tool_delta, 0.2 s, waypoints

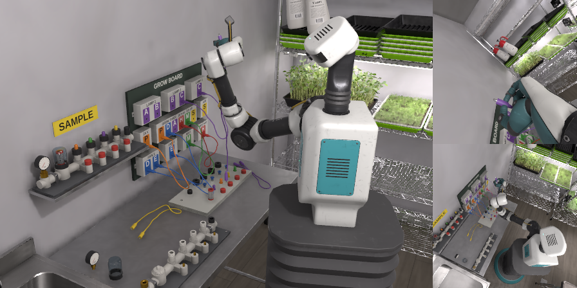R 13 336 1692, -61 10 79, 79 0 61, 1, tips 18 35 106, 19 56 108, 6 45 62, -10 44 56, -22 42 51. Base. Camera 975, 0 40 92, 100 0 0

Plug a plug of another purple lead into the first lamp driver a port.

R499500501500499500499t501512494i503488493m500500499r500500500l500499500 B500499500
